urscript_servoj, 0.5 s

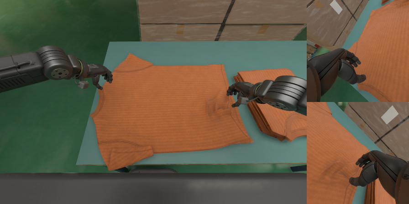R joints 47 90 -64 136 46 -56 60, 408 -314 102, -1 1 -100, 100 0 -1, 43, tips 13 14 104, 18 68 105, 3 70 105, -11 69 103, -23 71 92. L joints 93 68 -104 123 68 -46 28, 474 199 120, 1 0 -100, -81 58 -1, 33, tips 13 -17 104, 18 -62 105, 3 -62 105, -11 -63 102, -23 -64 92. Torso joints 690. Base. Head 0 58. Camera 121 0 546, 53 0 -85, 0 -100 0
servoj([0.8276, 1.5753, -1.1148, 2.3791, 0.8076, -0.9775, 1.0552]) # right
rq_move(120) # right
set_thumb([0.013, 0.014, 0.104]) # right
set_index([0.018, 0.068, 0.105]) # right
set_middle([0.003, 0.070, 0.105]) # right
set_ring([-0.011, 0.069, 0.103]) # right
set_little([-0.023, 0.071, 0.092]) # right
servoj([1.6159, 1.1876, -1.8084, 2.1428, 1.1840, -0.7954, 0.4803]) # left
rq_move(151) # left
set_thumb([0.013, -0.017, 0.104]) # left
set_index([0.018, -0.062, 0.105]) # left
set_middle([0.003, -0.062, 0.105]) # left
set_ring([-0.011, -0.063, 0.102]) # left
set_little([-0.023, -0.064, 0.092]) # left
set_torso([0.690])
set_base([0.000, 0.000, 0.0000])
set_head([-0.0004, 1.0133])

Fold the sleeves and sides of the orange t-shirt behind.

servoj([0.8389, 1.4304, -1.0978, 2.4206, 0.7293, -1.1833, 1.1998]) # right
rq_move(129) # right
set_thumb([0.013, 0.015, 0.105]) # right
set_index([0.018, 0.066, 0.105]) # right
set_middle([0.003, 0.066, 0.105]) # right
set_ring([-0.011, 0.067, 0.103]) # right
set_little([-0.023, 0.068, 0.092]) # right
servoj([1.5680, 1.5191, -1.8381, 2.3465, 1.3019, -0.7378, 0.1257]) # left
rq_move(122) # left
set_thumb([0.013, -0.012, 0.104]) # left
set_index([0.018, -0.067, 0.105]) # left
set_middle([0.003, -0.067, 0.105]) # left
set_ring([-0.011, -0.067, 0.102]) # left
set_little([-0.023, -0.068, 0.092]) # left
set_base([0.000, 0.000, 0.0003])
